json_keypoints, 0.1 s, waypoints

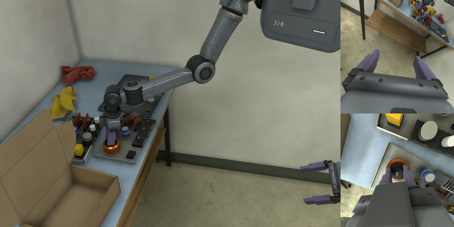R 542 -532 67, 19 -11 -98, -50 -87 0, 34. L 381 208 155, 29 -80 -52, -83 -48 29, 94. Base. Camera 1125 301 921, -61 -52 -60, -63 78 -4
{"right": {"points": [519.4, -518.9, 183.6, 555.8, -508.8, 66.6, 529.2, -555.5, 66.6]}, "left": {"points": [346.3, 304.9, 217.1, 333.4, 180.9, 171.1, 427.8, 235.7, 138.2]}, "base": [0.0, 0.0, 0.000]}

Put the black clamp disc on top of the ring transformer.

{"right": {"points": [519.0, -518.5, 182.9, 557.5, -505.0, 65.8, 526.7, -558.8, 65.9]}, "left": {"points": [346.3, 304.8, 217.2, 333.3, 180.8, 171.2, 427.7, 235.6, 138.3]}}
